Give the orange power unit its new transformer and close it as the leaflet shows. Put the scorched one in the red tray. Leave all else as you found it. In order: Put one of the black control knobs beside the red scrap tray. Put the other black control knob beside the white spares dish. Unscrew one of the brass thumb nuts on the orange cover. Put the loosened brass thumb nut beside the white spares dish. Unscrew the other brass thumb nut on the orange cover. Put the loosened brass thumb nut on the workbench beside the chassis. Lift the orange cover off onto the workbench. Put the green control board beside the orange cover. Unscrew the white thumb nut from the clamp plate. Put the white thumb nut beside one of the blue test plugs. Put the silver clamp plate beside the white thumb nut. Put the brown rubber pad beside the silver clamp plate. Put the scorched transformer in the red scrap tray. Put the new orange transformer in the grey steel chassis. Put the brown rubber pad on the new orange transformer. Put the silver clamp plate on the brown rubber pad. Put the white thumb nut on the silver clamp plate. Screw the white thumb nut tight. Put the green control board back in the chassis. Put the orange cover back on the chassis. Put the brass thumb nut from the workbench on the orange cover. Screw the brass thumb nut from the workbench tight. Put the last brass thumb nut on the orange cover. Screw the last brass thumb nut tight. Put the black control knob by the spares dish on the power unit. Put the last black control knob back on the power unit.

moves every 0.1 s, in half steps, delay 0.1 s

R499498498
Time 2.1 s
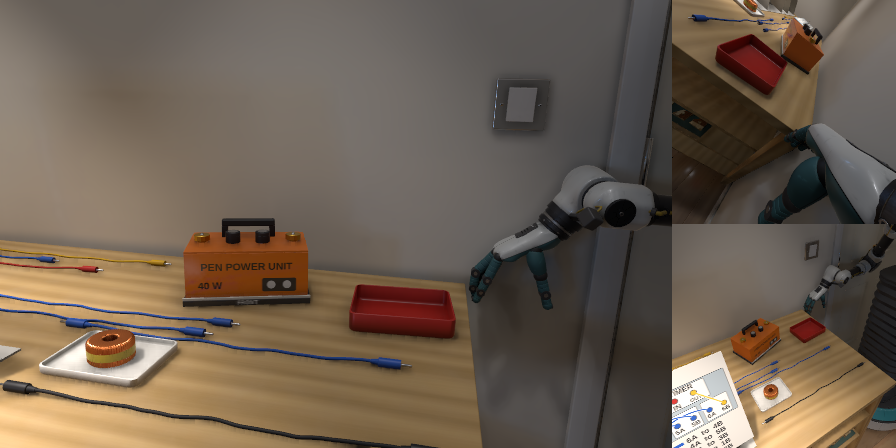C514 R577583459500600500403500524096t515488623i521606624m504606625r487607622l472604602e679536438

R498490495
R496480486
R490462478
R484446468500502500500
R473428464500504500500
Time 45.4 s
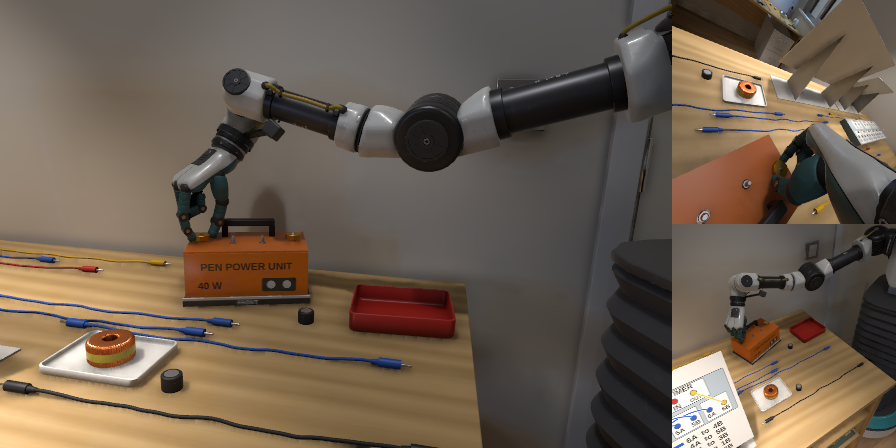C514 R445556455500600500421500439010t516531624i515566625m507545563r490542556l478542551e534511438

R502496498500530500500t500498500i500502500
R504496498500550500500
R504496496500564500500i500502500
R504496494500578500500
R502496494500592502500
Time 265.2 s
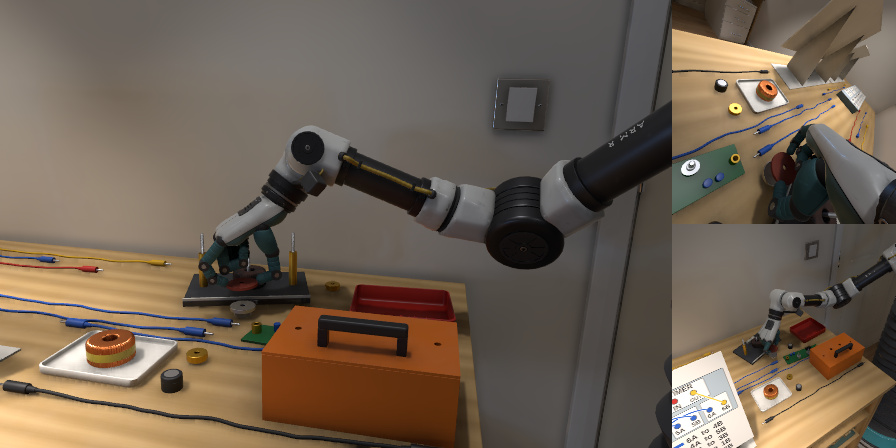C514 R466570431500600499404500473025t516520606i516575607m506544565r490543557l478542552e563539416

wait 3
R504516497
R504534499502500500500
R504540499
R502526500
R504512497
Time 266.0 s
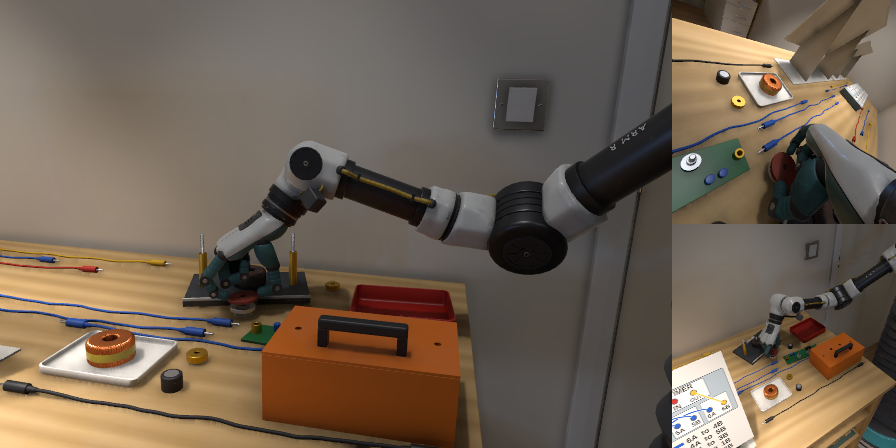C514 R466577431500600500404500473025t516520606i516575607m506544565r490543557l478542552e563541415

R504502497
hold
hold
Rt500502500i500498500
Rt501500500i500499500
Rt500498500i500502500
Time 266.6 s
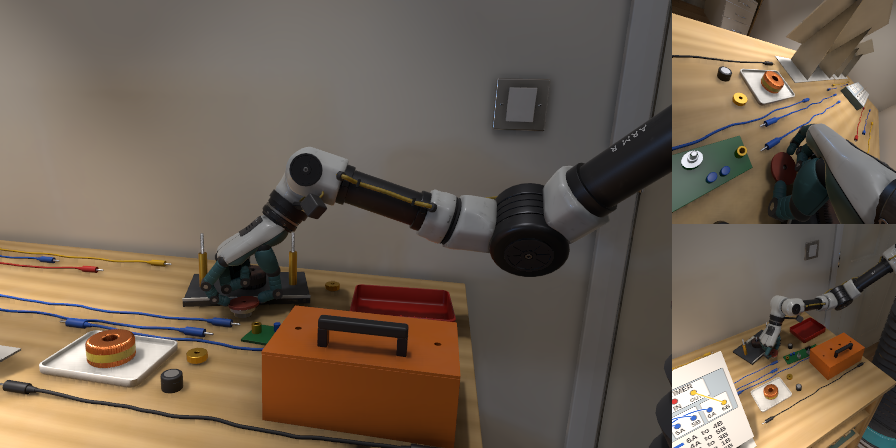C514 R466578431500600500404500473025t516520606i516575607m506544565r490543557l478542552e563541415

hold
Ri500502500m500500501
Rt500498501m500499505r500498503l500499504
Rm500500506r500498504l500499503
Rm500500506r500497504l501498505
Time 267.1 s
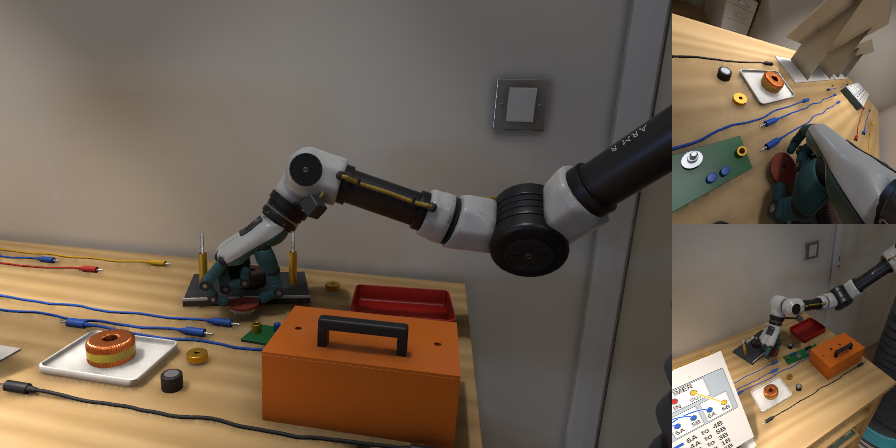C514 R466578431500600500404500473028t516517607i516577607m506544568r490541559l478541554e563541415

Rm500500505r501498503
Rr500499503l501499503
Rr500500502
Rr500500502l500500502
Rr500501502
R502494498
R502480498r500501501
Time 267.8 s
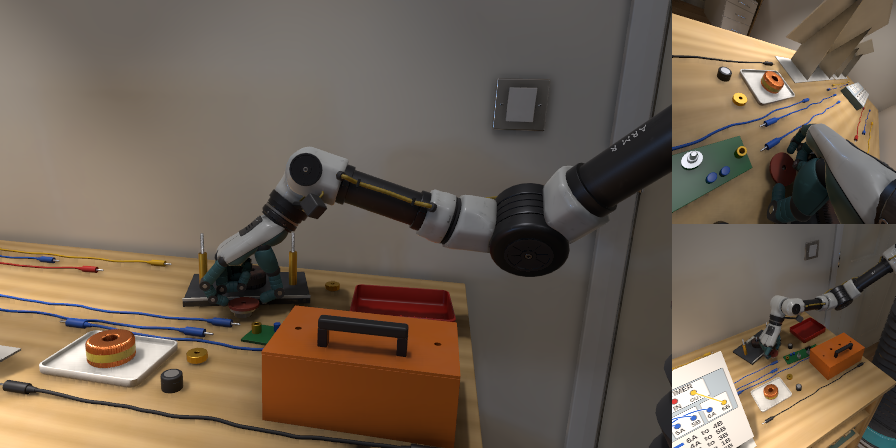C514 R466578431500600500404500473029t516516607i516577607m506544574r490539565l479539559e563541415

R502466498
R502456498
R502458498
R502470498
hold
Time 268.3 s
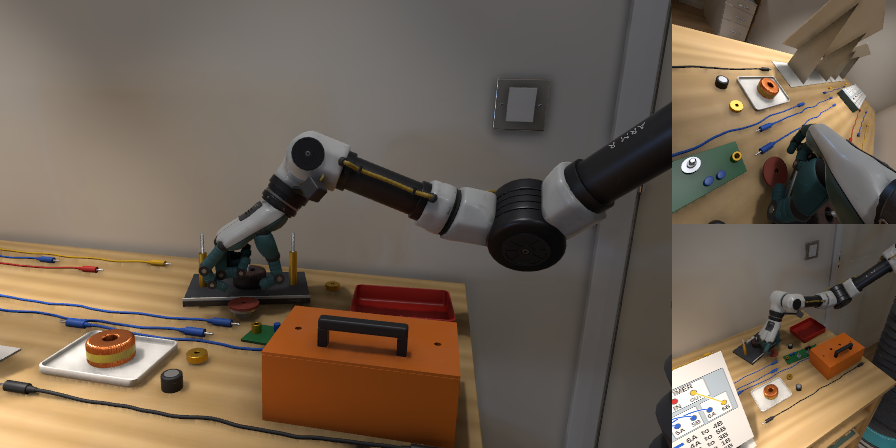C514 R466571431500600500404500473029t516516607i516577607m506544574r490540566l479539560e563540416

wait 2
Rt500499501i500502502m500500501
Rt501495508i500507510m499501512
Rt502486515i502518517m498514535
Rt500478514i505521513m499544546
Rt499479507i505516505m501557535
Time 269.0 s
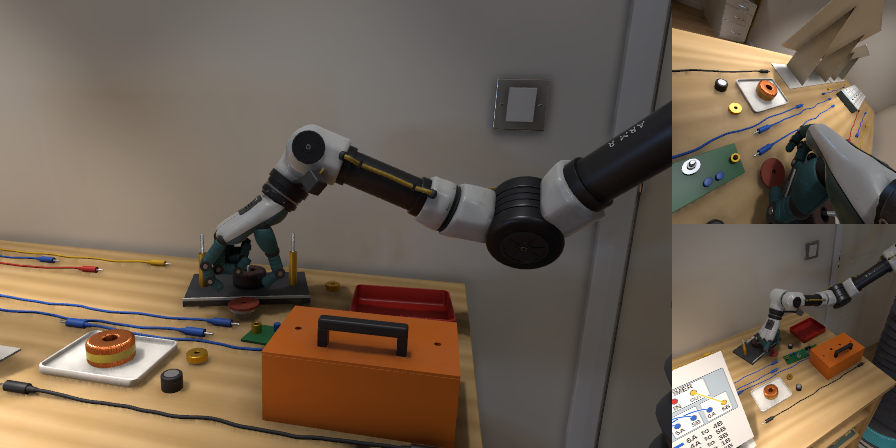C514 R466570431500600500404500473041t517510616i516588620m505545591r490540566l479539560e563539417

Rt499487501i505506501m502546514
Rt498494499i503504499m502523501
Rm500508500
Ri501502500m500503500
hold
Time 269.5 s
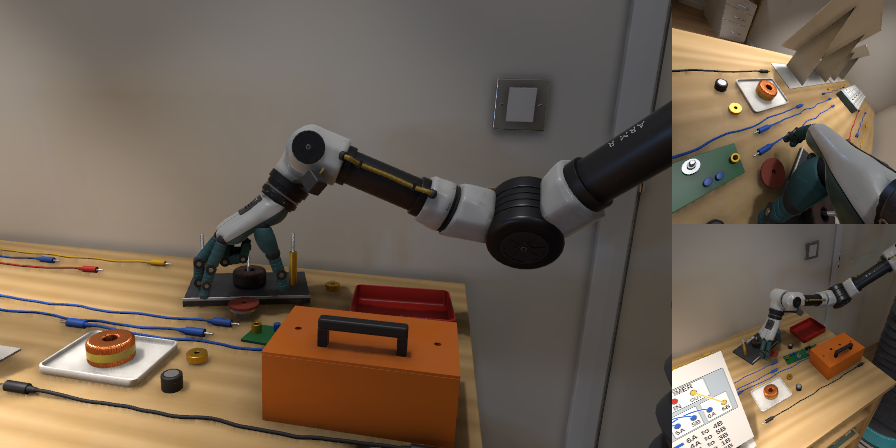C514 R466570431500600500404500473096t515488623i523605624m506605625r490540566l479539560e563539417

hold
R502492498t500502501i500498501m500499500
R502482500500502500500t500517502i500485501m500488500
R502466502500504500500i500486501
R501440510500510500500t500512500i500489500m500488500
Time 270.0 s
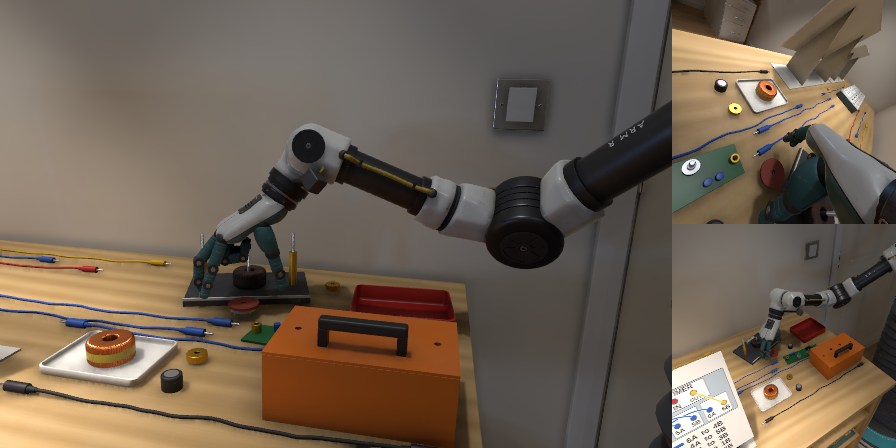C514 R466569431500600500404500474094t515493624i524600626m506603625r490540566l479539560e563539417

R499420524500516500500t500498500i500502500m500499500
R496430559500522502500t500506500i500496500m500494500r500500499l500500499
R493460592500524500500t500503500i500497500r500500501l501500500
R493490608500524500500t500501500r500500501
R492504598500520500500t500501500
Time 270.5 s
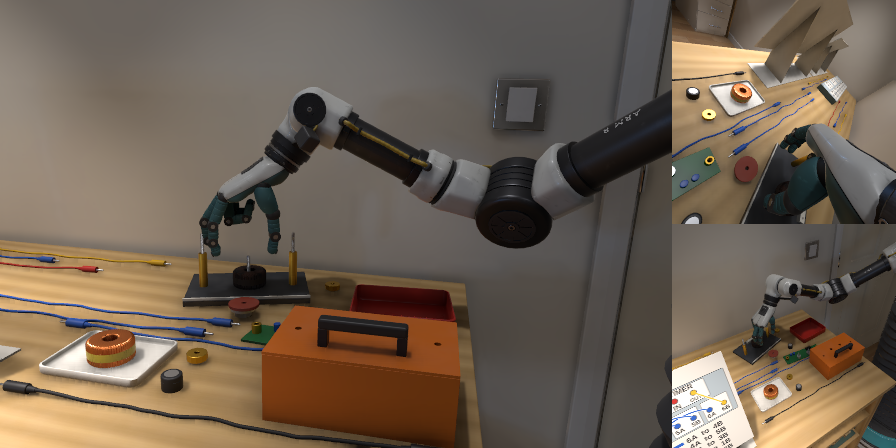C514 R465556442500600500401500487067t515507625i523589626m506590625r490540566l479539559e560532421

R497516565502516500500t501510500i500495500m500495500r500500498l500500498
R501520532502510502500t500501500i500499500m500498500r500500499l499500500
R501514508t500508499i500495499m500494499r500500498l500500498
Rt500494499i500502500m500502500r500500501l500500501
hold
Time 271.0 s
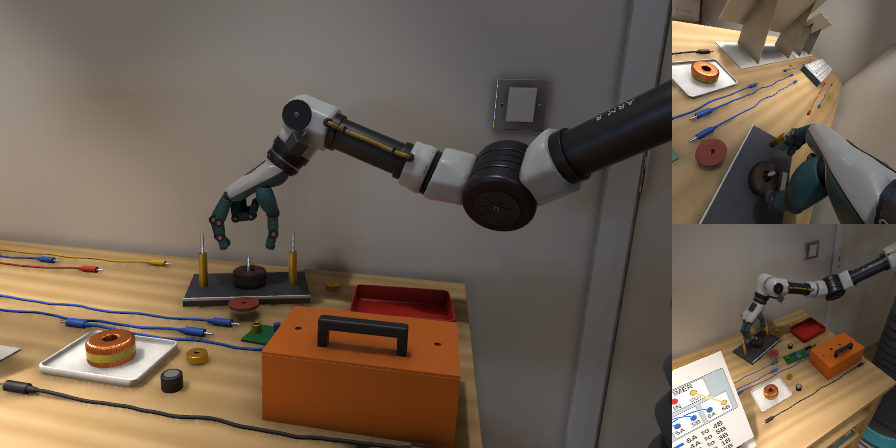C514 R463560457500600500400500499059t515511625i523585626m506585625r490540565l479539559e557528423

hold
hold
hold
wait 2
R506518497
R508540497500502498500
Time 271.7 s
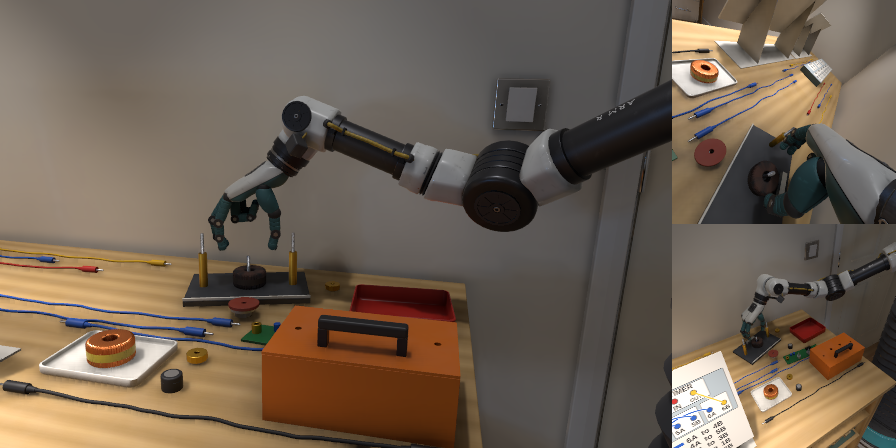C514 R463560457500600500400500499066t515506624i523587626m506587625r490540566l479539560e557528422

R508554497
R504548497
R502538498
R502526498
R502510498
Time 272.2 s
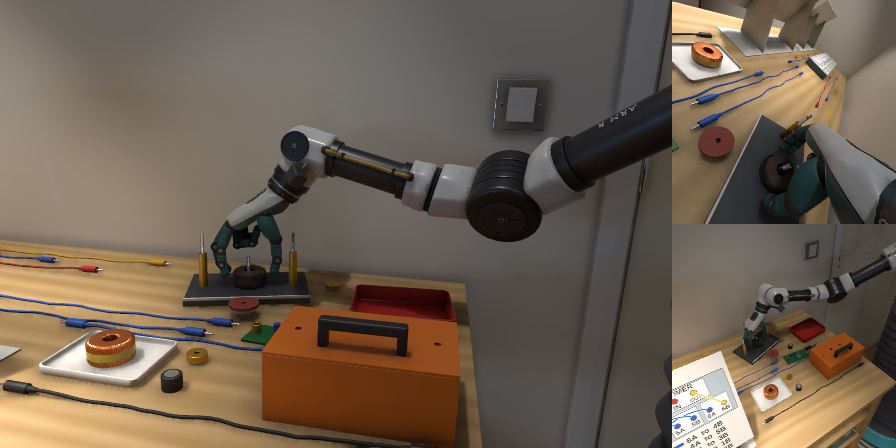C514 R464572457501600500400501500066t515506624i523587626m506587625r490540566l479539560e557531420

R504502497
hold
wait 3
Rt500507500i500496500m500494500
Rt500513500i500490500m500488500
Rt500512500i500490500m500488500
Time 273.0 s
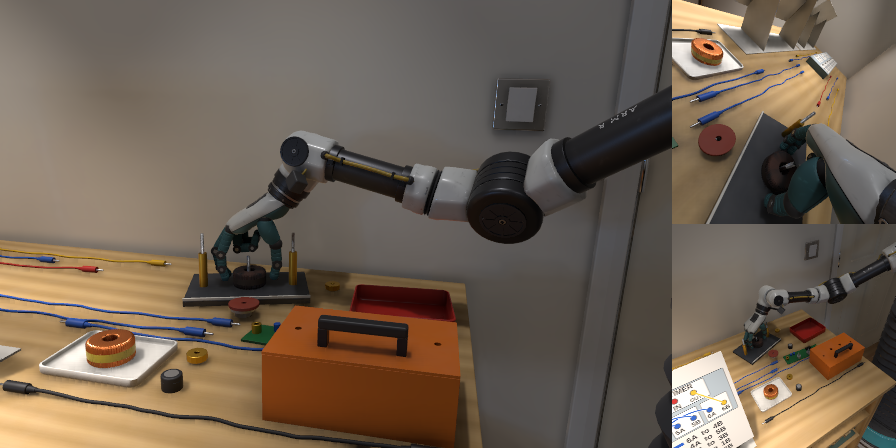C514 R464573457501600500400501500064t515507624i523587626m506586625r490540566l479539560e557531420

Rt500504500i500495500m500499500
Rt500503500m500497499
Rt501515498i499493499m500492498r500501498l500500498
Rt502526495i499488498m500486496r500500497l501500497
Rt502529494i499486498m500485496
Rt502529493i499485497m499483496r500500497l501501497
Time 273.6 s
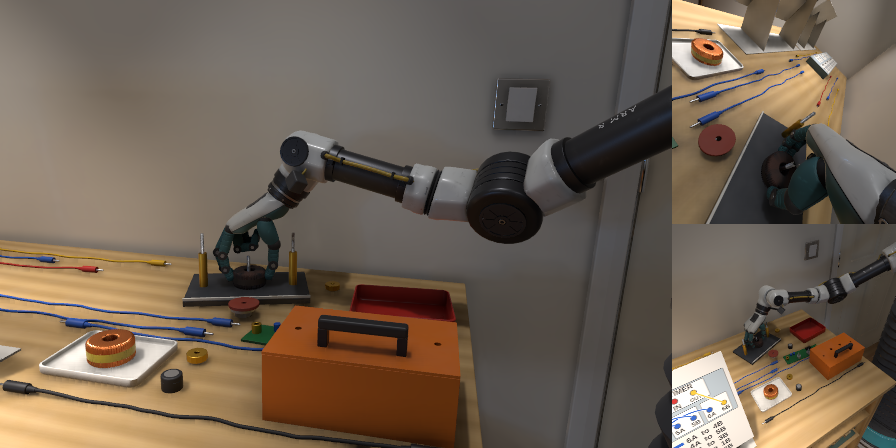C514 R464573457501600500400501500048t515515624i524578626m506580625r490540564l479539557e557531420

Rt502529493r500500497
R502488498r500500497l500500498
R502476498r500500497l500500498
R502458498500500502500
R504440497r500501497l500501498
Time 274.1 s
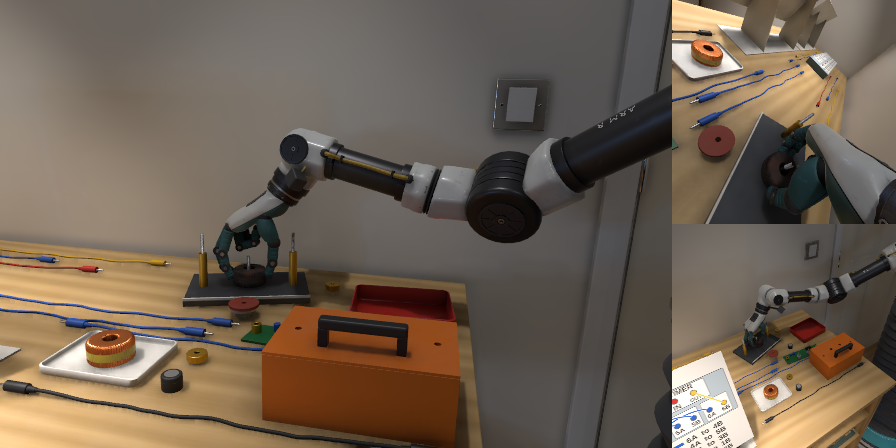C514 R464571457501600500400501500048t516515624i524578625m506579626r491540559l479540554e557531420

R504432497
R504432497
R502448498r499501499l500501499
R502470498
hold
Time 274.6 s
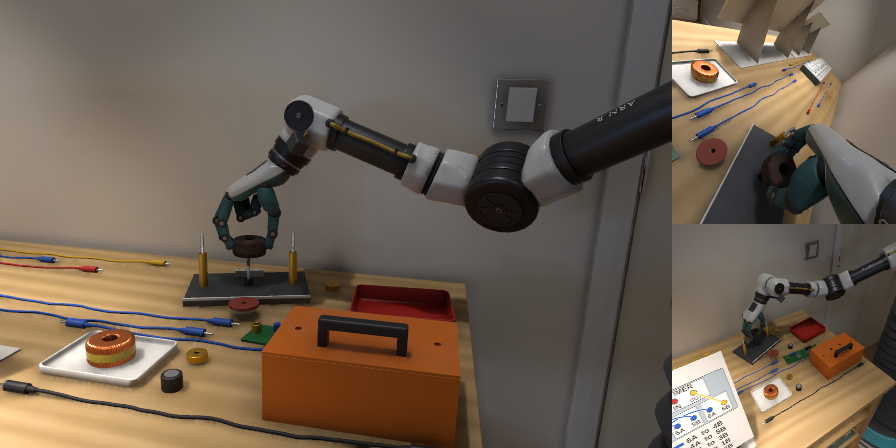C514 R464559457500600500400500500048t516515624i524578625m506579626r490541557l478541552e558528423

Rt501530493r500501499
hold
R506494497
R513494490500506500500
R525494480500514500500
R550494465500524500500
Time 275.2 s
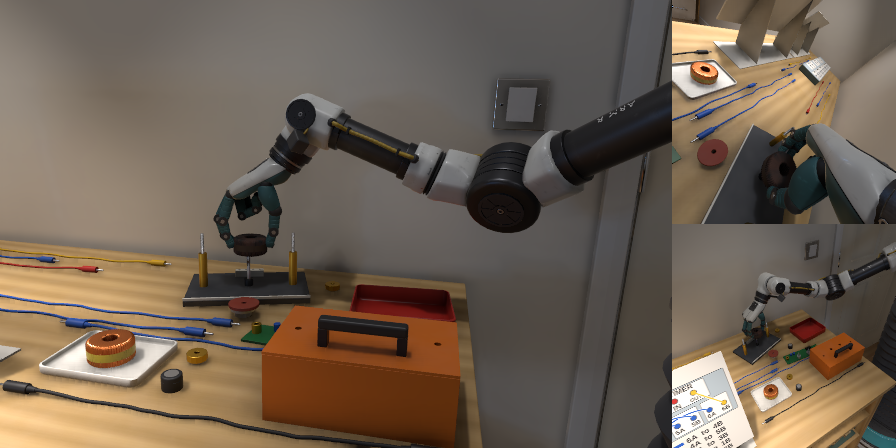C514 R465558456500600500400500502048t515515625i524578625m506579626r490542556l478542551e558528423

R570496452500534500500
R591496443500544500500
R601498441500554500500
R609500442500564500500
R612504448500574500500
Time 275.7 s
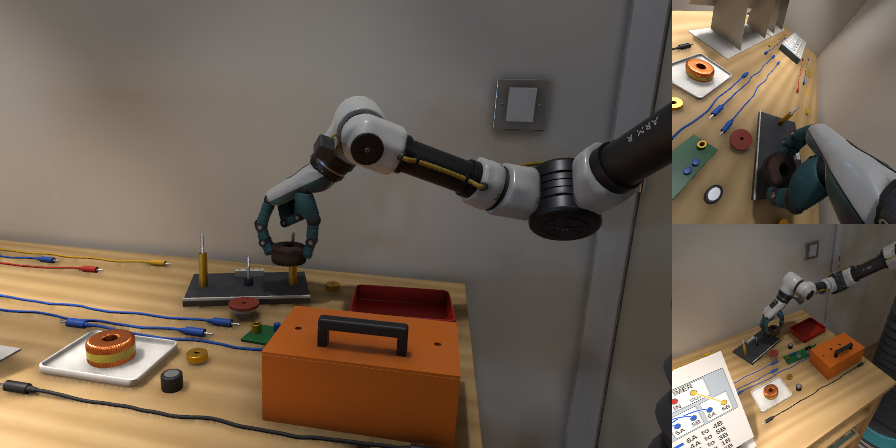C514 R484559444500600500407500536048t515515625i524578625m506579626r490542556l478542551e582534432

R615504453500580498500
R621506459498588498500
R624506462498588498500
R619506467500578498500
R603504473502562498500
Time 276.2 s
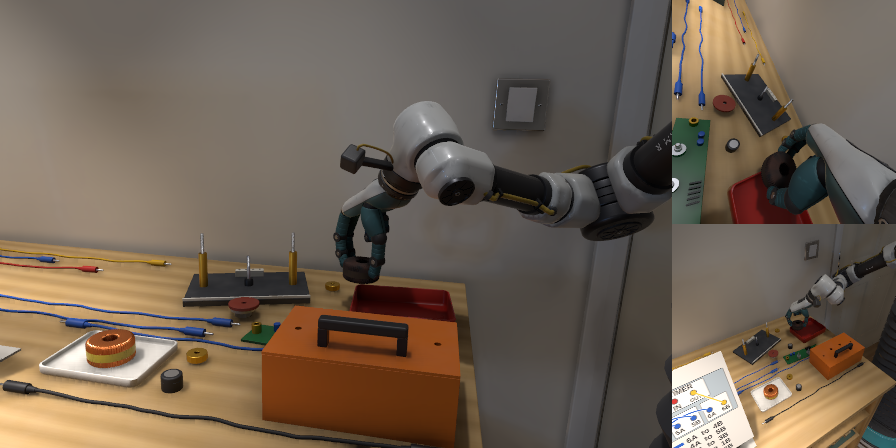C514 R512561434499600500450500587048t515515625i524578625m505579626r490542556l478542551e600535435

R574504481502540498500
R545502488499520496500
R520498495499508496500
hold
hold
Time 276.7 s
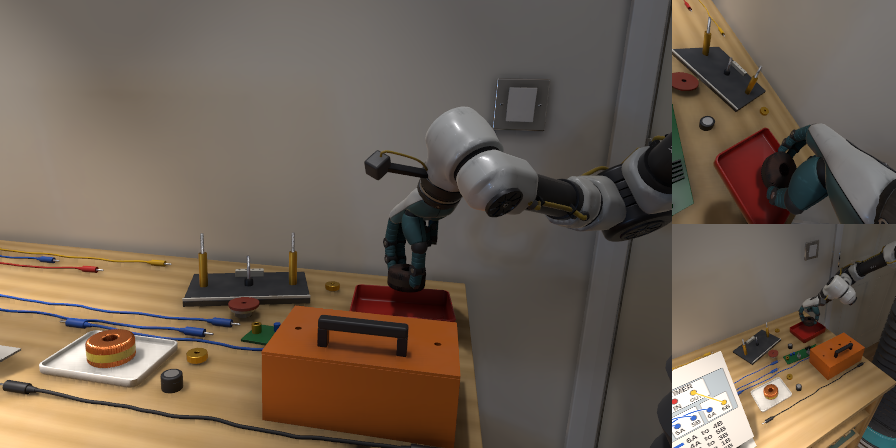C514 R526562431500600500473500596048t515515625i524578625m505579626r490542556l478542551e606534435

hold
hold
hold
R497498494
R495498495
hold
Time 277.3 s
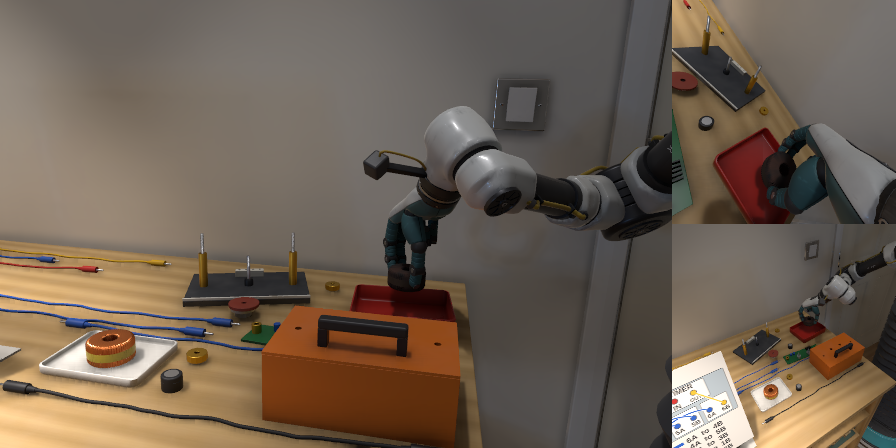C514 R526562431500600500473500596048t515515625i524578625m505579626r490542556l478542551e606535434

hold
hold
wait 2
R499496494
hold
hold
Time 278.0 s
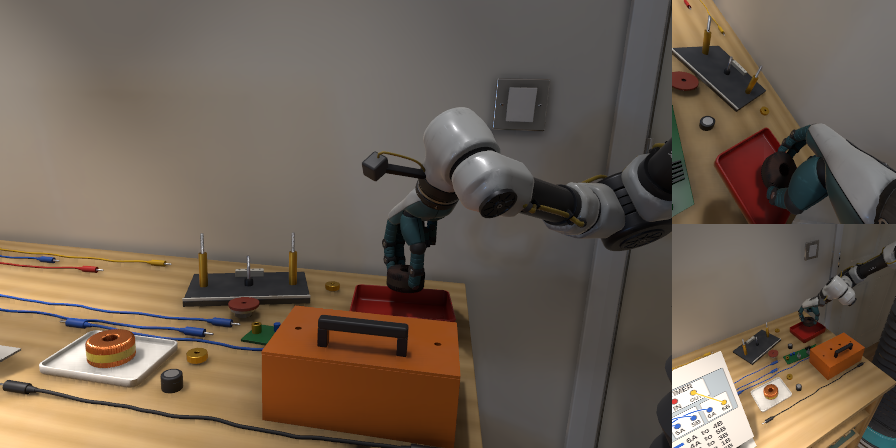C514 R526563431500600500473500596048t515515625i524578625m505579626r490542556l478542551e606537432

hold
R496514501
R494532503
R496546503
R498548498
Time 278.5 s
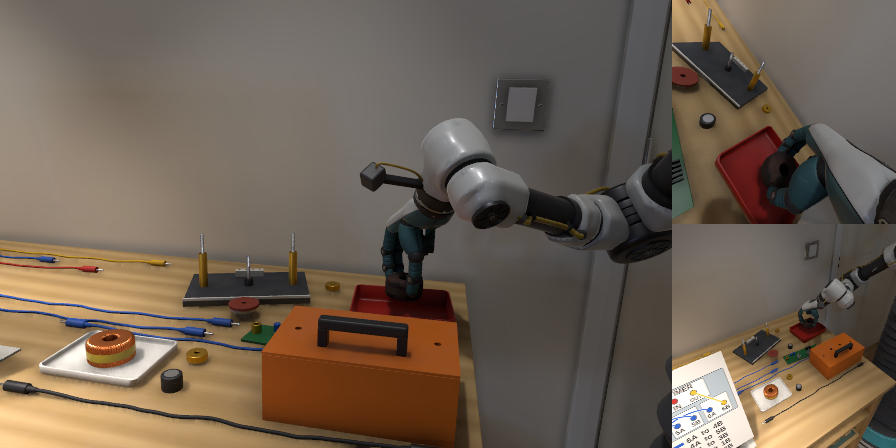C514 R525567432500600500473500596048t515515625i524578625m505579626r490542556l478542551e606541429

R500540498
R499526496
R500510498i498486498m501484496r500501500
hold
hold
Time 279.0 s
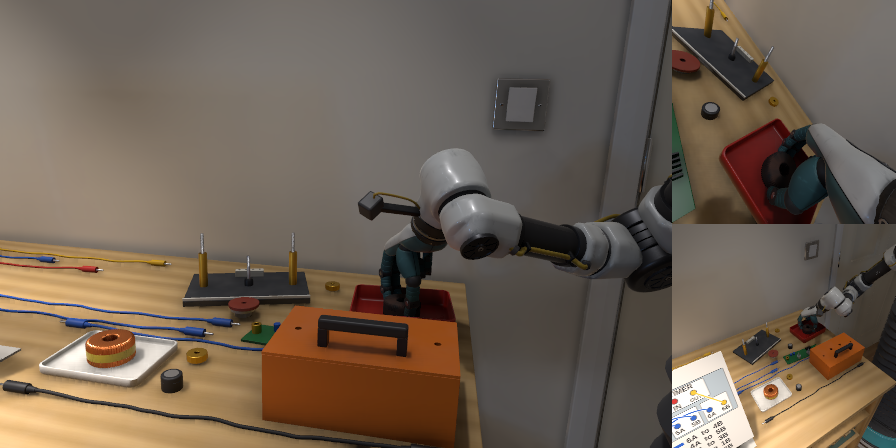C514 R525575432500600500473500596048t515515625i524578625m506579626r490543556l478542551e608548421

hold
R500500498t500515497i499493499m500492498
Rt501500500i500499500m500499500
R499498496t500498500i500502500m500502500
Rt500496500i500504500m500504500
Rt500492500i500508500m500508500r500499502l500499501
Rt500494500i500507500r500500504l500499504
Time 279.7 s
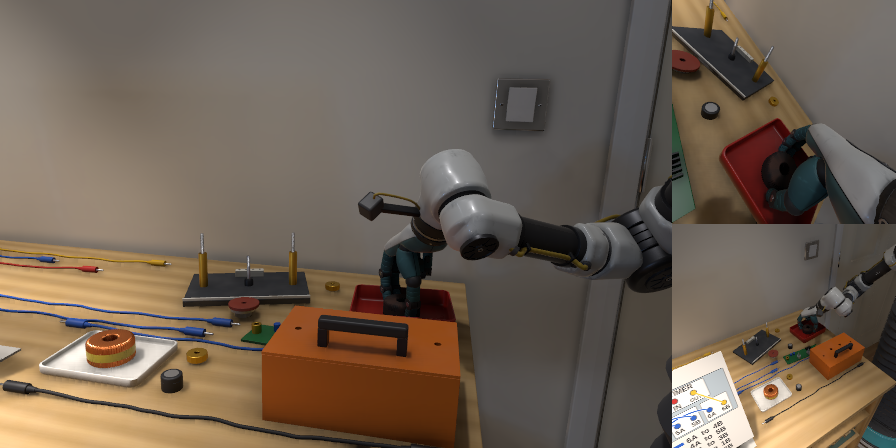C514 R525575432500600500473500596055t515511624i524581626m507583626r490543556l478541551e608548421

Rt500497500i500503500m500502500r500499504l500499503
Rt500501500l501498503
Rr500497504l501498503
Rr500498504
hold
